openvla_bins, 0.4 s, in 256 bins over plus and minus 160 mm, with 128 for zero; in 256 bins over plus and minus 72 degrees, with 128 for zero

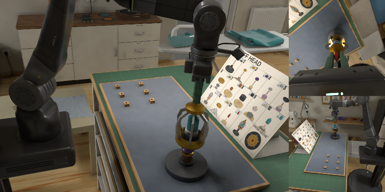R 149 3 799, -4 87 50, -16 49 -86, 18. Base. Camera 1539, 4 -87 -50

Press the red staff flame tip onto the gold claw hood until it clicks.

129 132 131 128 128 128 1 128 128 128
